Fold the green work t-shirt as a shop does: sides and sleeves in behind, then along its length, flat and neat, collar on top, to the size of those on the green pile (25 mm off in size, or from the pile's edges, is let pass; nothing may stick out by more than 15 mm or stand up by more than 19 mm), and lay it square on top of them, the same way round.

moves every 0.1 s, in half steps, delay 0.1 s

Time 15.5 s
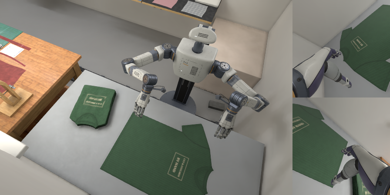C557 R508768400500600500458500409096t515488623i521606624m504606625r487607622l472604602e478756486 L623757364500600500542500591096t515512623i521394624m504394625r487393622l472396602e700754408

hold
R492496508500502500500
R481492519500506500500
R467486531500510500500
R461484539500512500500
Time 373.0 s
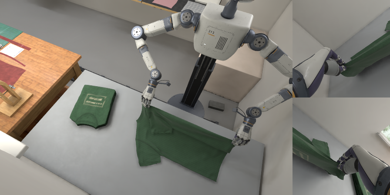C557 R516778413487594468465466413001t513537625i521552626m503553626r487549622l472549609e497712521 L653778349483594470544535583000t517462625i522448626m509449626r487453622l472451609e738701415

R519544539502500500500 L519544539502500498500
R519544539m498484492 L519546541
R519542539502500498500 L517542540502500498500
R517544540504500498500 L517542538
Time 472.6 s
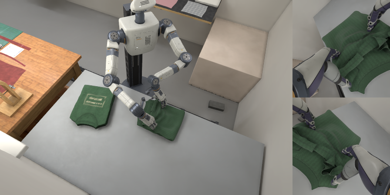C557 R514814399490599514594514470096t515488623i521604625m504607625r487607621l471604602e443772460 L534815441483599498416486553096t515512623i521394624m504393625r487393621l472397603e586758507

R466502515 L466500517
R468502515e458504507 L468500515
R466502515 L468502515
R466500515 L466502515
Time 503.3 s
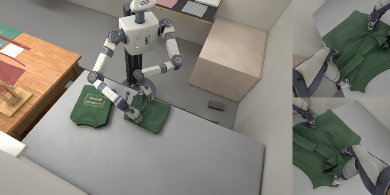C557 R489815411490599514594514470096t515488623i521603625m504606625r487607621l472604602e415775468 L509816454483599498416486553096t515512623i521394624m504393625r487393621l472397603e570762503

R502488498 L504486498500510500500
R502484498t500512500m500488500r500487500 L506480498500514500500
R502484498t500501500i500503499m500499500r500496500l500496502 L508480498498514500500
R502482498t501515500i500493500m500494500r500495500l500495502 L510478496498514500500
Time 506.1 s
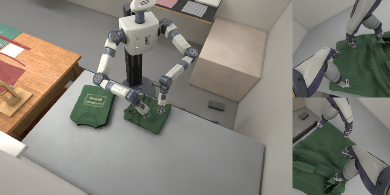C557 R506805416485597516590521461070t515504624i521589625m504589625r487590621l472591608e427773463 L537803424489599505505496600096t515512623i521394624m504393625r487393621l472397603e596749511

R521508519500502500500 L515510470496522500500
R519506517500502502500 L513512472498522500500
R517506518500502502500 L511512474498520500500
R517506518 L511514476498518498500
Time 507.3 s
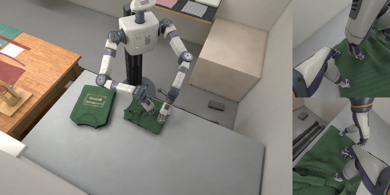C557 R515808426483597517588522458070t515504624i521589625m504589625r487590621l472591608e431776463 L542813412492600504542500591096t515512623i521394624m504393625r487393621l472397603e587757507

hold
hold
L500500500
hold
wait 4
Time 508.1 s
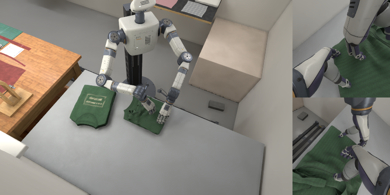C557 R516808426483597517588523458070t515504624i521589625m504589625r487590621l472591608e432776463 L542813412492600504542500591096t515512623i521394624m504393625r487393621l472397603e587757507

L500504500
L500510500
L500514500
L500512500
L500512500
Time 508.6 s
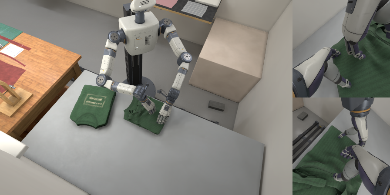C557 R516808426483597517588523458070t515504624i521589625m504589625r487590621l472591608e432776463 L542815412492600504542500591096t515512623i521394624m504393625r487393621l472397603e586759507

L500512500
L500512500
L500512500
L500512500
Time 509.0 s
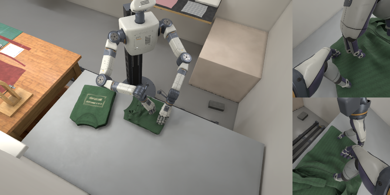C557 R516808426483597517588523458070t515504624i521589625m504589625r487590621l472591608e432776463 L542818412492600504542500591096t515512623i521394624m504393625r487393621l472397603e586760508

L500512502
L500512500
L500514500e498498498
L500514500
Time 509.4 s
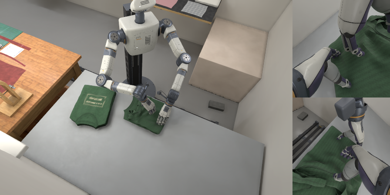C557 R516808426483597517588523458070t515504624i521589625m504589625r487590621l472591608e432776463 L542820412492600503543500591096t515512622i521394624m504393625r487393621l472397603e585761508

L500514500502500500500
L500500500502500500500
Lt501499501m499501501
hold
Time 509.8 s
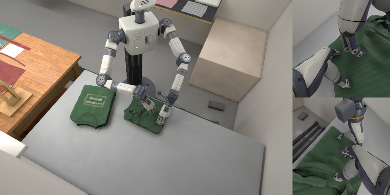C557 R516808426483597517588522458070t515504624i521589625m504589625r487590621l472591608e432776463 L542820412492600503543500591096t515513623i521394624m504393625r487393621l472397603e585760507

Lt501499500
hold
hold
hold
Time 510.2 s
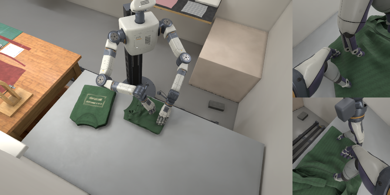C557 R516808426483597517588522458070t515504624i521589625m504589625r487590621l472591608e432776463 L542820412492600504543500590096t515512622i521394624m504393625r487393621l472397603e585760507

Lt501499500
L500504500t501498500
L502506502t501497500
Lt500497501
L500508500t500497501
hold
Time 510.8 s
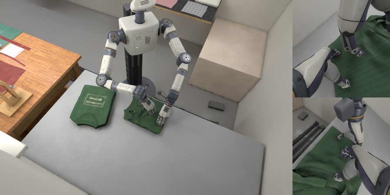C557 R516808426483597517588522458070t515504624i521589625m504589625r487590621l472591608e432776463 L542820412492600503543500590096t516510623i521394624m504393625r487393621l472397603e585760507

L500508500
Lr501500501
hold
L500510500
Lt500498500m499502500
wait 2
Lr500501499
Lt500498501
hold
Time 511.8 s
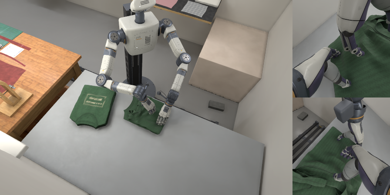C557 R516808426483597517588522458070t515504624i521589625m504589625r487590621l472591608e432776463 L542820412492600503543501590096t516509623i521394624m504393625r488393622l472397603e585761507

Lm500502501
Lt500498500
Li501500500
hold
Lr500500501
Lt500498501m500502501
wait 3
Lt499499500
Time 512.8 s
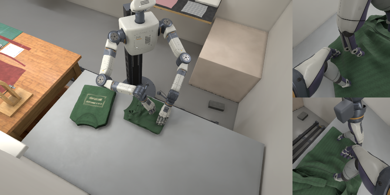C557 R516808426483597517588522458070t515504624i521589625m504589625r487590621l472591608e432776463 L542820412492600503542501591096t515509623i521394624m504394625r488393622l472397603e585761507

hold
Lr500500499
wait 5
Lt500498500r499500501
hold
hold
Lm499502501
R500504498
R500508498
R500516498502498500500 Lm500502501
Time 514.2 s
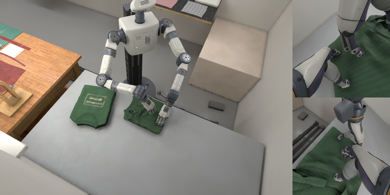C557 R516808426483597517588522458070t515504624i521589625m504589625r487590621l472591608e431776464 L542820412492600503543501591096t515509622i521394624m504394625r487393622l472397603e585761507

R500520498 Lr501500500
R500522498
R498520500
R496520500
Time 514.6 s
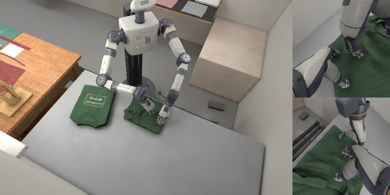C557 R515812426483597518588523459070t515504624i521589625m504589625r487590621l472591608e431778464 L542820412492600503543501591096t515509622i521394624m504394626r488393622l472397603e585761507

R490520502 Lr500500499
R486518504
R480512507
R478506509 Lt500499501
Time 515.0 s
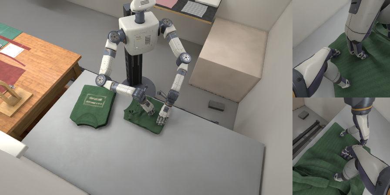C557 R513815427483597517588523459070t515504624i521589625m504589625r487590621l472591608e428779466 L542820412492600503542501591096t515509622i521394624m504394626r488393621l472397603e585761508

R476504511i500500501 Lr500500501
R476504511
R474502511
R474500509
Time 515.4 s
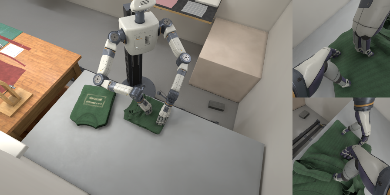C557 R508816430483597517588522459071t515504624i521590626m504589625r487590621l472591608e423780468 L542820412492600503542501591096t515509623i521394624m504394626r488393622l472397603e585761507

R474502511
R472502511 Lm500502500
R472502511
R472502511 Lr500500499
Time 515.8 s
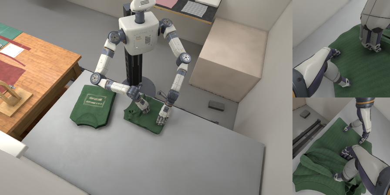C557 R503816432483597517588522459070t515504624i521590626m504589625r487590621l472591608e417779470 L542820412492600503542501591096t515509623i521394624m504394625r488393622l472397603e585761507

R474502511
R472500511i500499499 Li499500500
R472502511
R472502511
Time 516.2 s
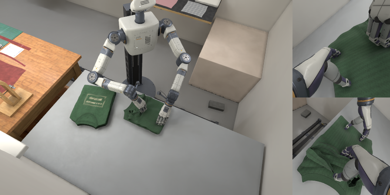C557 R497816435483597517588522459070t515504624i521589625m504590625r487590621l472591608e411778472 L542820412492600503542501591096t515509623i521394624m504394625r488393621l472397603e585761507

R472502511 Lm500501501
R472502513 Lr500500501
R470502513
R472502511i501499501m500498500 Lt500499500
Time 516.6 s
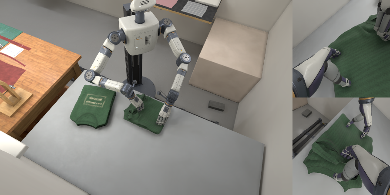C557 R492816438483597517588522459071t515504624i521590625m504591625r487591621l472591608e405777475 L542820412492600503542501591096t516509623i521394624m504394625r488393621l472397603e585761507

R472504511
R474504511m500498500
R474502511m500499500
R476502511i499500500m500501500
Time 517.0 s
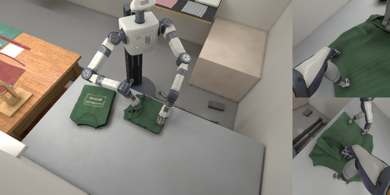C557 R486816440483597517588523459070t515504624i522589626m504589625r487590621l472591608e400775478 L542820412492600503542501591096t516509623i520394624m504393625r488393622l472397603e585761507

R476502509m500501500
R476502509
R478502509
R478502509
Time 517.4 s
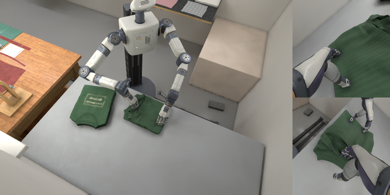C557 R481816443483597517588523459070t515504624i521589626m504589625r487590621l472591608e395773481 L542820412492600503542501591096t516509623i520394624m504393625r488393622l472397603e585761507

R480502509 Lr500500499
R480502507
R480502507
R480502507
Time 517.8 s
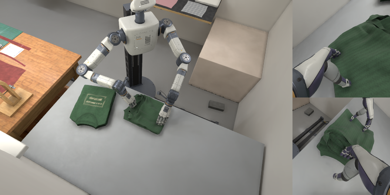C557 R477816444483597517588523459070t515504624i521589626m504589625r487590621l472591608e391771483 L542820412492600503542501591096t516509623i520394624m504393625r488393621l472397603e585761507

R484500506
R486502504 Lr500500501
Li501500500m500502500
hold
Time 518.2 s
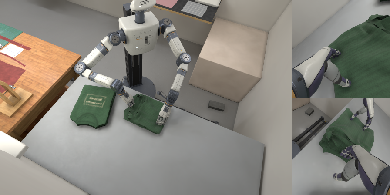C557 R474816446483597517588523459070t515504624i521589626m504589625r487590621l472591608e388769485 L542820412492600503542501591096t516509623i520394624m504393625r488393621l472397603e585761507

R500500498
hold
Lm499502501
hold
hold
Lr500500499
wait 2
Li500501500m500502501
hold
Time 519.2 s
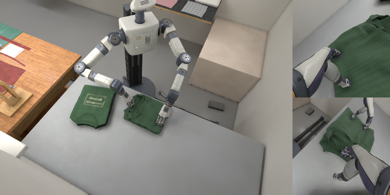C557 R474816446483597517588523459070t515504624i521589626m504589625r487590621l472591608e388769485 L542820412492600503543501591096t516509623i521395624m504394625r488393621l472397603e585761507

hold
Lr500500501
Li500499500
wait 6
Lm500501501
Lr500500499
hold
hold
hold
Lr500500501
hold
hold
hold
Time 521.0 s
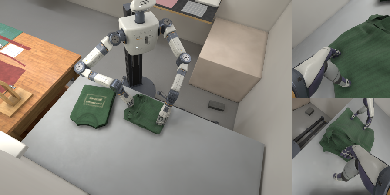C557 R474816446483597517588523459070t515504624i521589626m504589625r487590621l472591608e388769485 L542820412492600503542501591096t516509623i521394624m504394625r488393622l472397603e585761507

hold
hold
Lm500502500
hold
Lr500500499
hold
hold
hold
hold
hold
Lr500500501
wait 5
Lm499501501
hold
hold
hold
Lm500502501
hold
Lt499499500
hold
Lr500500499
R500498498 Lt500499500
R500486498
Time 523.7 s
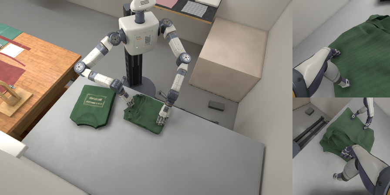C557 R474816446483597517588523459070t515504624i521589626m504589625r487590621l472591608e388769485 L542820412492600503542501591096t515509623i521394624m504394626r488393621l472397603e585761507

R502474498
R504466496 Lr500500501
R510462492
R518460485
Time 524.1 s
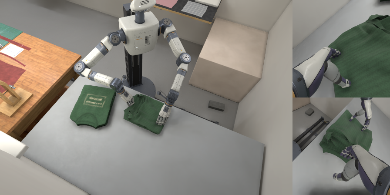C557 R474811446483597517588523459070t515504624i521589626m504589625r487590621l472591608e389767483 L542820412492600503542501591096t515509623i521394624m504394626r487393621l472397603e585761507

R527466481 Lt500498501
R535472475 Lt500499500m500502500
R541480471500502500500 Lt500498501
R545488467
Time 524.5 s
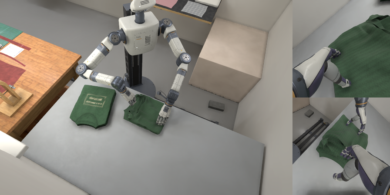C557 R480804442483597517588523459070t515504624i521589626m504589625r487590621l472591608e396770478 L542820412492600503542501591096t515509623i521394624m504394625r488393622l472397603e585761507

R541494471 Lt500499500
R524498483 Lr500500499
Lt500499500
Lt500498501
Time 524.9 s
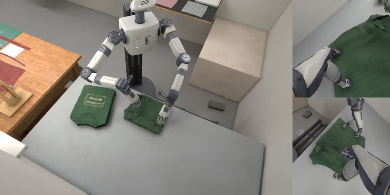C557 R486802437483597518588523458070t515504624i521589626m504589625r487590621l472591608e402772474 L542820412492600503542501591096t516510622i521394624m504394625r488393621l472397603e585761507

hold
hold
L502510502
Lt500499500r500500501
R500502496
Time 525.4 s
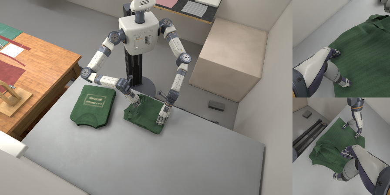C557 R486802437483597517588522458070t515504624i521589626m504589625r487590621l472591608e402772474 L542820412492600503543501591096t516509623i521394624m504393625r488393621l472397603e585761507

Lm500502501
hold
hold
hold
Lm500502501
hold
hold
hold
Lr500501500
hold
hold
Lm500503501
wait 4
R504502496
R520502487
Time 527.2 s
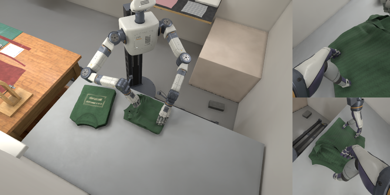C557 R486802437483597517588522458070t515504624i521589626m504589625r487590621l472591608e403772474 L542820412492600503542501591096t516509623i521394624m504394625r488393622l472397603e585761508

R537500477500498500500 Lm499502501
R547502471
R545504471
R539504473 Lr500500499
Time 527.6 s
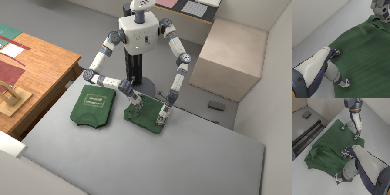C557 R493803433483597517588523459070t515504624i521589626m504589625r487590621l472591608e411773469 L542820412492600503543501591096t516509623i521394624m504393626r488393622l472397603e585761508

R535504475 Lm500503501
R531504477
R525506481
R516504488 Lr500500501
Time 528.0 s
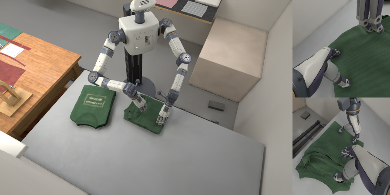C557 R500803428483597517588523459070t515504624i521589626m504589625r487590621l472591608e419774466 L542820412492600503543501590096t516509623i521394624m504394626r488393621l472397603e585761508

hold
Lt499499500m499503500
hold
hold
hold
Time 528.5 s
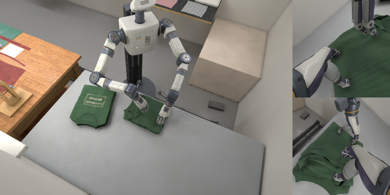C557 R501804427483597517588522459070t515504624i521589626m504589625r487590621l472591608e419774466 L542820412492600503542501591096t515509622i521394624m504393625r487393622l472397603e585761508

hold
hold
hold
hold
Lm500503501
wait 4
Lt500498500
hold
Lt500498501m500503502
hold
hold
hold
Lt500499500
hold
Lm500503500
hold
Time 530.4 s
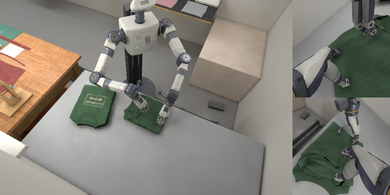C557 R501804427483597517588522459070t515504624i521589626m504589625r487590621l472591608e419774466 L542820412492600503542501591096t516509623i521394624m504394625r488393622l472397603e585761508

hold
Lt500499500
hold
hold
hold
hold
hold
hold
hold
hold
Lm499503501
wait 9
Lm500503501
hold
hold
hold
hold
hold
hold
R508500504
R516500512
R523502517
R527504519
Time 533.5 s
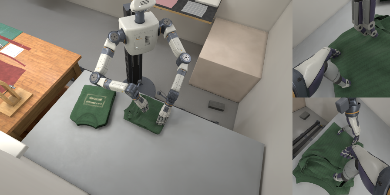C557 R503803429483597517588522459070t515504624i521589626m504589625r487590621l472591608e421775466 L542820412492600503543501591096t516509623i521394624m504394625r488393622l472397603e585761508

R529506523
R531506527
R531506529
R531510529502502500500
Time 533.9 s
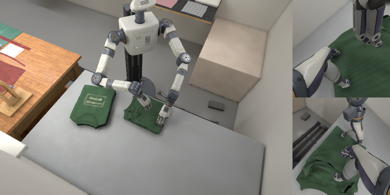C557 R509804434483597517588522459070t515504624i521589626m504589625r487590621l472591608e424777466 L542820412492600503543501591096t516509623i521394624m504393625r488393622l472397603e585761508

R531514531
R529518531
R525520527 Lr500500499
R521524525
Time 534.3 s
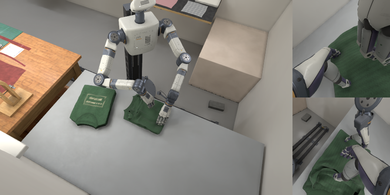C557 R515807441483597518588523458070t515504624i521589626m504589625r487590621l472591608e428779466 L542820412492600503543501591096t516509623i521394624m504393625r488393622l472397603e585761508

R515530520
R510532516 Lm500504500
R506528510 Lr500500501
R500526508
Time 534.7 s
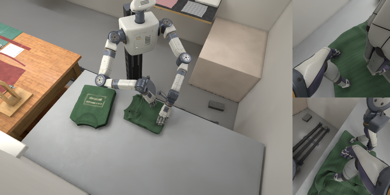C557 R518813445483597518588523458070t515504624i521589626m504589625r487590621l472591608e428782468 L542820412492600503543501590096t516509623i521394624m504394625r488393621l472397603e585761508

R496520506
R490514506 Lm499503501
R488510508e482496503 L500510500
R484508510e478496505 Li500501500
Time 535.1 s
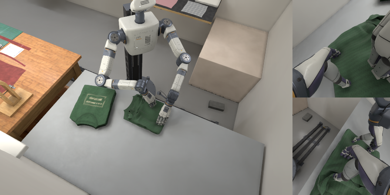C557 R517816447484597518588522458070t515504624i521589626m504590625r487590621l472591608e426783469 L542820412492600503543501590096t516509623i521394624m504394625r488393622l472397603e585761507

R482504511 Lm500503501
R480504513 Lm500503502
R478502513r500499501
R478502515m500499500
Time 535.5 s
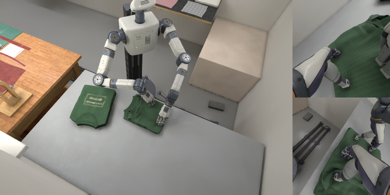C557 R513816449484597518588522458071t515504624i521591626m504590625r487591621l472591608e421783471 L542820412492600503542501591096t516509623i521395624m504394625r487393622l472397603e585761507

R476504515i501498500
R476504515i501497500 Lt498498500
R476502515 Li500499500
R476504515m500499500r501499500
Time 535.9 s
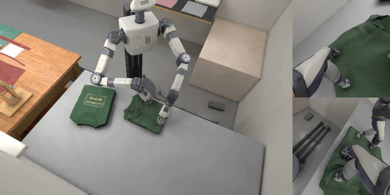C557 R509817453484597518588522458070t515504624i521589625m504590625r487590622l472591608e416783473 L542820412492600503542501591096t517509623i521395624m504394626r487393622l472397603e585761508

R476504515 Lt498499500
R474502515 Lm500502500
R472502517 Lt497499500
R472502517r500499499
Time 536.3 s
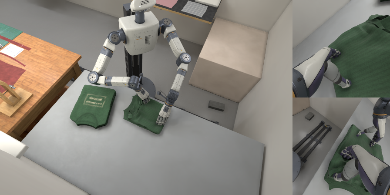C557 R504817456484597517588522458071t515504624i521590625m504590625r488590622l472591608e411782475 L542820412491600503542501591096t517509622i521394624m504394625r487393622l472397603e585761508

R472504517i500497500r499500499
R472504517r499500500
R472504517i500494500
R472502515i500494500m500499500 Lt497499500i500501500
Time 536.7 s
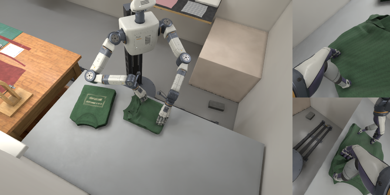C557 R498817459484597518588522458071t515504624i521591625m504589625r487590621l472591608e405780478 L542820412491600503542501591096t516509622i521394624m504394625r487393622l472397603e585761507

R472502515 Lm500501501
R474502515i500493500 Lt496498500
R474504517i500492501 Li500499500
R474504515
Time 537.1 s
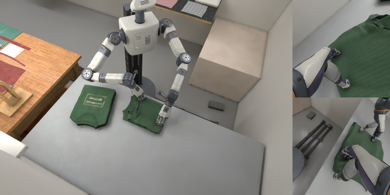C557 R493816463484597517588522458070t515504624i521587625m504590625r487590622l472591608e399778480 L542820412491600503542501591096t516509622i521395624m504394625r488393622l472397603e585761507

R476504513i500501500m500498500
R476504511i500504500 Lr500499499
R478502511m500497500
R476504511
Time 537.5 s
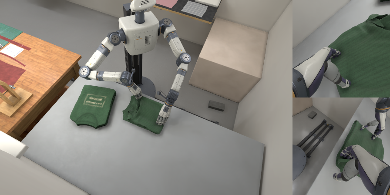C557 R489817466484597517588522458071t515504624i521588625m504592625r487590622l472591608e394775483 L542820412491600503542501591096t515508622i521394624m504394625r488393621l472397603e585761507

R478504509
R480502507m500498501 Lt499500501
R484502506
R486502506 Lr500500501
